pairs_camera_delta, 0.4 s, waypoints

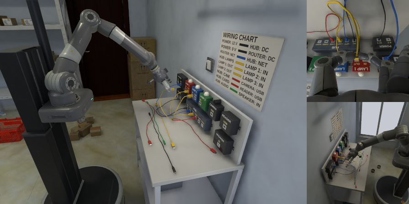R 119 -93 1226, 57 69 45, -12 -47 87, 5, tips 0 -18 158, 30 126 156, 0 10 161, -30 108 170. Camera 671, -1 -89 -45

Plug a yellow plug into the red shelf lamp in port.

position x=+46 y=-4 z=+47 rotation rx=+0.8 ry=-10.3 rz=+2.3 grip=-5 thumb thumb_x=+0 thumb_y=+7 thumb_z=-4 index index_x=+0 index_y=+1 index_z=-1 middle middle_x=+0 middle_y=-11 middle_z=-6 ring ring_x=+0 ring_y=+5 ring_z=-4
